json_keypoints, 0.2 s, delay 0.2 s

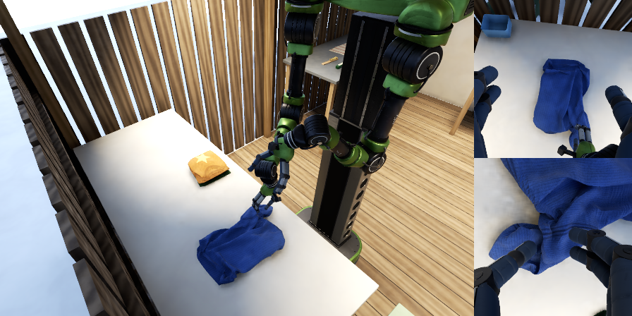R 441 -50 69, 37 -6 -93, 91 -16 38, 36, tips 0 -27 145, 12 26 147, -12 26 147. L 543 79 430, 67 0 -74, 1 -100 0, 119, tips 0 69 146, 12 -67 146, -12 -67 147. Base. Camera 1004 590 1134, -43 -62 -66, -79 61 -5
{"right": {"points": [396.3, -42.6, 180.5, 415.5, -45.4, 58.9, 466.2, -54.4, 79.8], "thumb": [0.0, -27.0, 145.5], "index": [11.5, 25.6, 146.8], "middle": [-11.5, 25.9, 146.6]}, "left": {"points": [462.4, 78.8, 519.2, 543.0, 9.8, 430.0, 542.2, 148.4, 429.8], "thumb": [0.0, 68.8, 145.6], "index": [11.5, -67.1, 146.3], "middle": [-11.5, -66.6, 147.0]}, "base": [0.0, 0.0, 0.000]}

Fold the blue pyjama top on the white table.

{"right": {"points": [408.4, -42.8, 148.9, 427.6, -45.5, 27.3, 478.4, -54.5, 48.2], "thumb": [0.0, -26.8, 146.0], "index": [11.5, 25.5, 146.8], "middle": [-11.5, 26.2, 146.6]}, "left": {"points": [462.6, 78.7, 519.1, 543.1, 9.6, 429.9, 542.3, 148.5, 429.7], "thumb": [0.0, 68.5, 145.7], "index": [11.5, -67.2, 146.3], "middle": [-11.5, -67.7, 146.7]}}
